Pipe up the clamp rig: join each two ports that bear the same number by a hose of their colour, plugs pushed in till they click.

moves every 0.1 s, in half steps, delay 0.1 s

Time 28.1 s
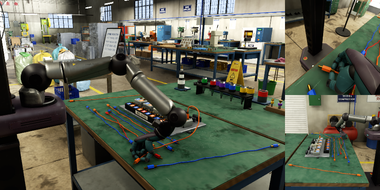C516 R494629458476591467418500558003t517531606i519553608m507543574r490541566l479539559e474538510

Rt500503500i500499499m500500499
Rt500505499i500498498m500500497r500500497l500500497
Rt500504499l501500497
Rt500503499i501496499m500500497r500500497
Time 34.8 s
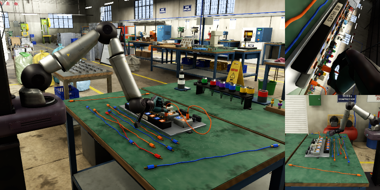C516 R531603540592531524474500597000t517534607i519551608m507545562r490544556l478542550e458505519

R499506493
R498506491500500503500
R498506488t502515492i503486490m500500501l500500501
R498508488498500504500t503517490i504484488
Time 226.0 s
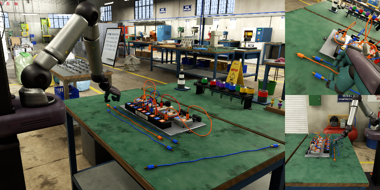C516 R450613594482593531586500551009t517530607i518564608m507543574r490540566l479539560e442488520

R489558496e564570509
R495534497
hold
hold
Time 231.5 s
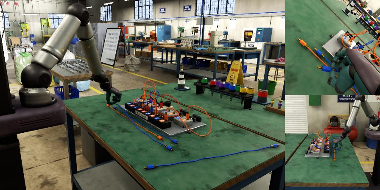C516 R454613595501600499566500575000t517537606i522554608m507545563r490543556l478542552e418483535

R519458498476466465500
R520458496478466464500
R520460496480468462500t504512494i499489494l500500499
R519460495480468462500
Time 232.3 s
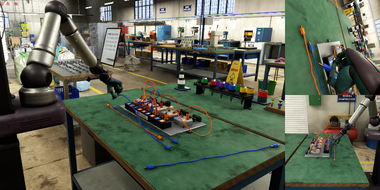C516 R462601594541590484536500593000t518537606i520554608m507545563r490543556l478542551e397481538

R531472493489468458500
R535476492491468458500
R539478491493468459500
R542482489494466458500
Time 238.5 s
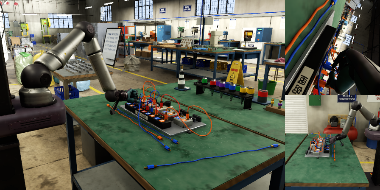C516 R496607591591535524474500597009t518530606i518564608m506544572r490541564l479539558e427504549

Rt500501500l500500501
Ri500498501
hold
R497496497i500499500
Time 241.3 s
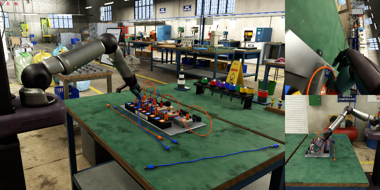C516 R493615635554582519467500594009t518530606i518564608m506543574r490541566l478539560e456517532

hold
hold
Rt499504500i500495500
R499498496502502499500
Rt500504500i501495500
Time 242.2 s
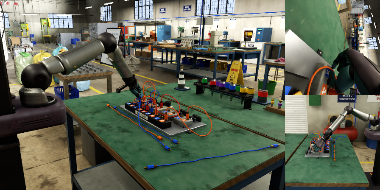C516 R493615634554582519468500595000t517535607i519556608m506543574r490541566l478539560e455516533

Rt500499500i500499500
Rt500503498i500498498m500500499r500500499l501500499
Rt500505500i501495499m500500501r500499500l501500500
R497498503t500505500i501496499
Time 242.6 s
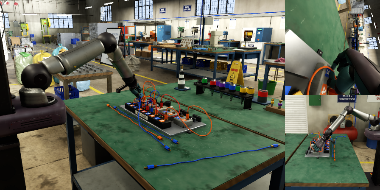C516 R493615634555582519468500595000t517535606i519553607m506543573r490541565l479539559e455516533

R495498512t500504501i500496500
R489500522t500504500i500496499
R486500527t500501499i500499499
R486500530t501504497i501496497m500501499l500500499
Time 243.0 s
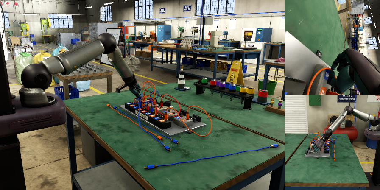C516 R492615637555582519468500595000t517536607i519552609m506543575r490540566l479539560e454517535

R487500529i501495497m500500497r500500497l500500497
R489498524t501504498i501496498
Rm500500497r500500497
Rm500500497r500501498l500501498
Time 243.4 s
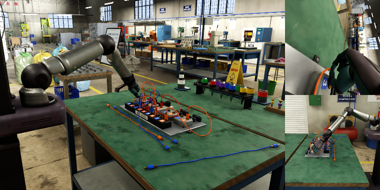C516 R491615641555582518468500595000t518536607i519551608m506543572r490540563l479539557e453519537

Rm500500497
Rm500500498r500501499
Rr500501499
hold
Rt500503498i500498498
Rt500499499i499505499m500500502r500500502l500500501
Rt500494500i498512500m500500505r500499504l500498503
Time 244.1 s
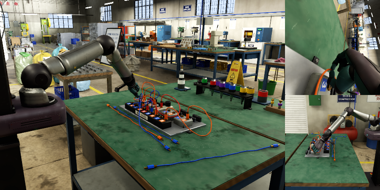C516 R491615642555582519468500595000t518536606i519552608m506543569r490541561l479540555e452519538

Rt500492501i498513500m500500505r500499505
Rt500493502i499510500m500500502r500499503l500499503
Rt500497500m500500501
Ri500501500
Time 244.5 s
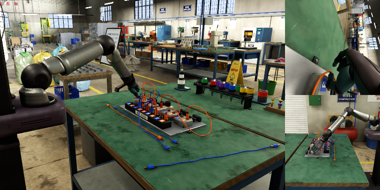C516 R490615642555582519468500595011t517528607i518566607m506543573r491540566l478539559e452519538

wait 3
R491484495
R482472491
R473460489
R470452486
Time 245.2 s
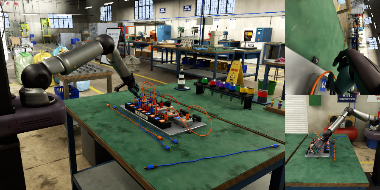C516 R489613641555582519468500595011t517528607i518566608m506543574r491540566l478539559e451516538

R463444484
R458434483
R454430481
R458436483
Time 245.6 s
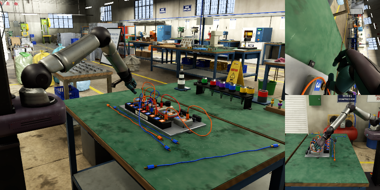C516 R483605639555582519468500595011t517528607i518566608m506543574r491540566l478539559e445505537

R470454486
hold
hold
hold
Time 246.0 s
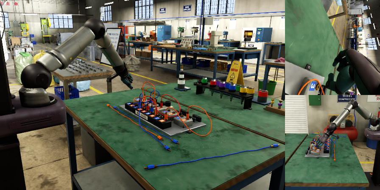C516 R479598638555582519468500595011t517528607i518566608m506543574r491540566l478539559e441500535

hold
R483488473500496503500t500501500
R464480447498492507500t500503499i500497499
R444468416496488511500t500501500i500499500
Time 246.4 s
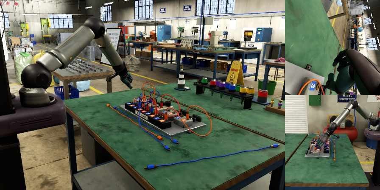C516 R477597635553582519466500594010t518529606i518565607m506543574r491540566l478539559e442498533

R428462396496486514500t500504499i500496499m500500499r500500499l501500499
R421458384494484515500t500499500i500500501m500500501r499500500l501500500
R418460378493484516500t500499500
R428464371490480519500l500500501
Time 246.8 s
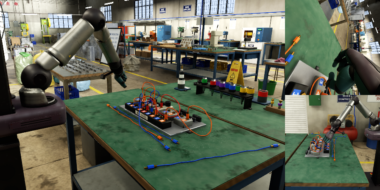C516 R466592619546587521459499591008t518530606i518564608m507543574r490540566l479539559e445489517

R444470362488474520500
R476482360486466521500e606558317
R510492360485460523500e615598313
R540500369485456523500e608628326
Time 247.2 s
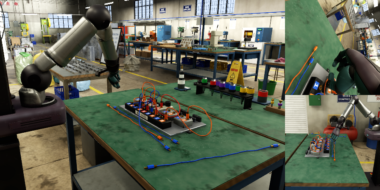C516 R459589598533592520446501584009t518530606i518564608m507543575r490540566l479539560e458493491

R560506374485454523500e586634349
R569510376485452523500
R572516376484452521500
R573518378481452518500
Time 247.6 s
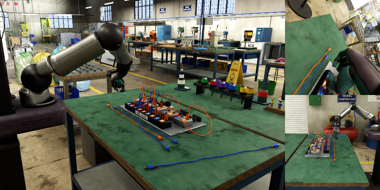C516 R468591579518597518427501569009t518530606i518564608m507543575r490540566l479539560e470512470

R573520378480452516500
R575520380479452515500
R573522378476452515500
R573522378475452513500
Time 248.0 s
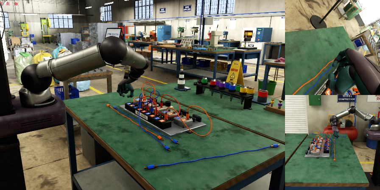C516 R477594563508599513414500551009t518530606i518564608m507543575r490540566l479539560e472519465

R573522378475452510500
R573522378474452509500e513528515
R572522379474452509500
R572522379472452507500
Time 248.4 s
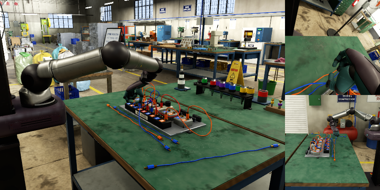C516 R489598542500600499403500525009t518530606i518564608m507543575r490540566l479539560e474524466

R572524379473452504500
R572526379473452502500
R572528379472452500500
R572532379473452499500e503496532
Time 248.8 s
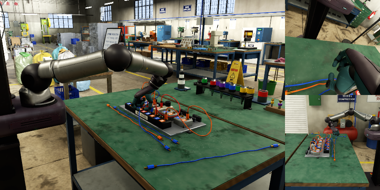C516 R501602523500599486400500499009t518530606i518564608m507543575r490540566l479539560e475526469

R570536378472452497500e503498529
R570538378472452494500e504504520
R570540378472452494500
R572546379472452492500
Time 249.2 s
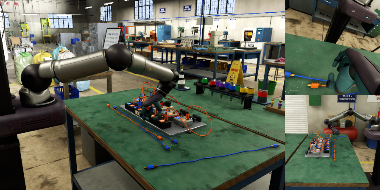C516 R512607504507596473403500474009t518530606i518564608m507543575r490540566l479539560e475526472

R568552385475454492500
R553564407481464492500
R536570437486476493500
R519556464
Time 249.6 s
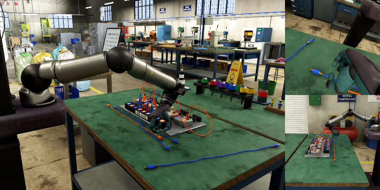C516 R521616488517592466410500455009t518530606i518564608m507543575r490540566l479539560e476530472

hold
R502514493499496498500
Re503508500
R497500500
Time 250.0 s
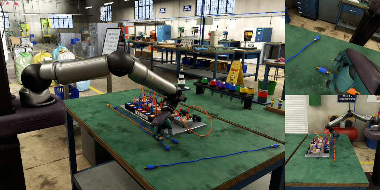C516 R522621486519592465412500453009t518530606i518564608m507543575r490540566l479539560e476532472

hold
hold
R502518490499506498500
R506536482497510500500
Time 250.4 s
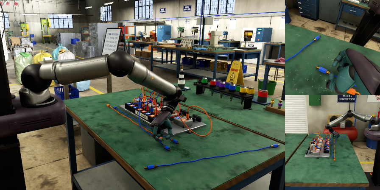C516 R522621486519592465412500453009t518530606i518564608m507543575r490540566l479539560e476532472

R506548479497510500500
R504546486
R501530492
hold
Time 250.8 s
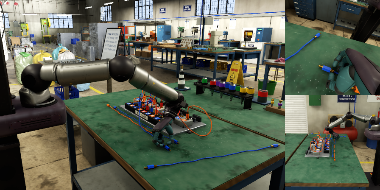C516 R523628483517591463410499457009t518530606i518564608m507543575r490540566l479539560e477538473

hold
hold
Rt500505500i500495500
R497500500
Ri501495500
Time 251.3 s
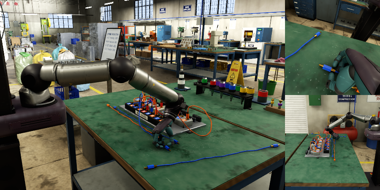C516 R523628483517591463410500457006t518532606i518562608m507543575r490540566l479539560e477538473

Ri501495500
Rt500501500i501495500
Rt499502500i500495500
Rt500499499i500499499
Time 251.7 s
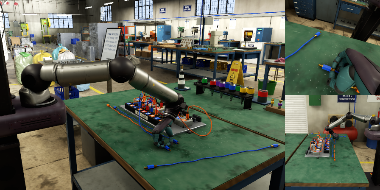C516 R523628483517591463410500457000t518534606i519556608m507543575r490540566l479539560e477538473

Rt500502498i500498498m500500497r500501498l500501498
R500498500r500500497l501500497
R500492500t500502499m500500497l501500497
R499484498t500501500i500498500m500500497r500500497l501500498
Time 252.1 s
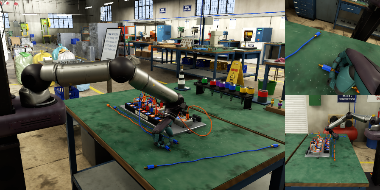C516 R523629483517591463410500457000t518535605i519556607m507543572r490540564l479539558e477538473

R497478500m500500497l500501498e497492490
R497476500m500500497r500501498
R497474500t500502499i501497499
R497476500
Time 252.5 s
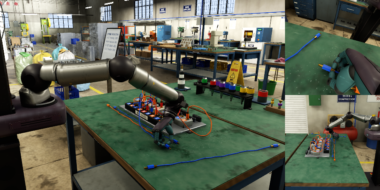C516 R523626483518591463410500457000t518534606i519555608m507543568r490540561l479540555e477536472

R497480500
hold
hold
hold
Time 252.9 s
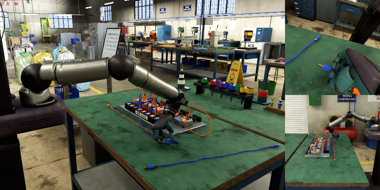C516 R523623483517591463410500457000t518534606i519555608m507543568r490541561l479540555e477535471

hold
hold
hold
R498500501
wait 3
R495486512507508502500t500504499i500497499
R493470524515518506500t501508497i501494497r500501499
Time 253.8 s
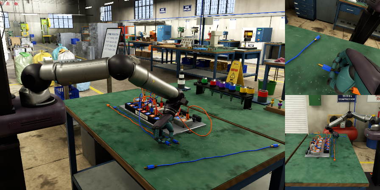C516 R523623484517591463410500457000t518534606i519555608m507543568r490541561l479540555e477535472

R492454538524528507500t501512494i501490494m500501498r500501498l500501498
R490442544529534510500t501512493i502489493m500500497r500501497
R489436550533536509500t501511494i502489493m500500497l500501498
R487434554536538509500m500500497r500501498l500501498
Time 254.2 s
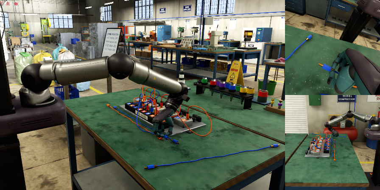C516 R522617489509595472405500470000t518537606i519554607m507544566r490542559l478541553e477534470

R487434554538538508500t501512493i502488493m500501498r500501498
R487434554536538506500t502515491i501486491
R487432554537538504500t503518489i502484489m500501499
R487432554538538502500t503520487i503481487l501500499e489490455
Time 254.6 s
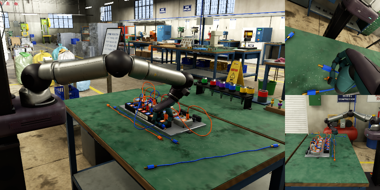C516 R520606500501600492400501493000t517537606i519553607m507545563r490543557l478542552e475530466

R487432554538540500500t503518490i503483489r500501499e484488446
R487434554538540500500t503520487i504481486e481484446
R487432554536540496500t504523485i505479484e477478444
R487432554537538495500t505525482i506477481
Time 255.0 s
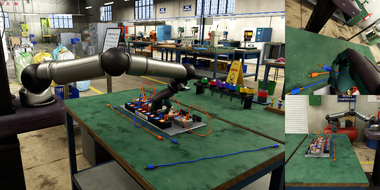C516 R519596509502599511401501514000t517537606i519553608m507545563r490543556l478542551e472528457

R486434555538538492500
R484436557536540491500i506477481
R481440565535540489500
R477448576535540486500
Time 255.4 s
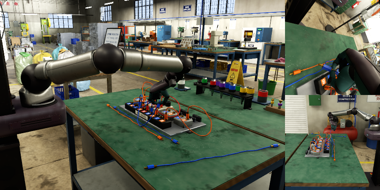C516 R517587517510596527405501532000t517537606i519553608m507545563r490543556l478542551e469525450

R471456591534540485500
R467464605533540483500
R461472617532540482500
R458476625530540480500e481486477
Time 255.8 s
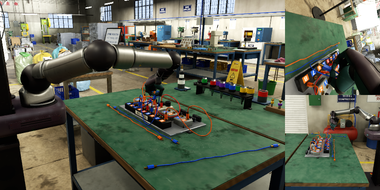C516 R514580534526588540416501554000t517537606i519553608m507545563r490543556l478542551e463521441

R456480629529542479500e487486487
R454480630528542477500e493476504
R454480630527542476500e495460522
R454480630525540474500e498438548
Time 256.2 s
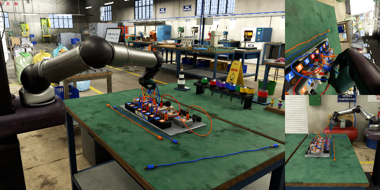C516 R508576554545578544430501571000t517537606i519553608m507545563r490543556l478542551e461517440

R454482630524540473500
R454484633523540471500
R452484635522540469500
R454484636520540468500e445350708
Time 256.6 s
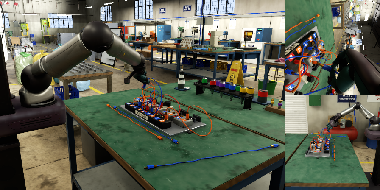C516 R503574575564565540447500585000t517537606i519553608m507545563r490543556l478542551e460501456

R458484635517536468500e432370729
R466486636516532469500e426408731
R473494638512528470500e436452715
R481502645510522474500
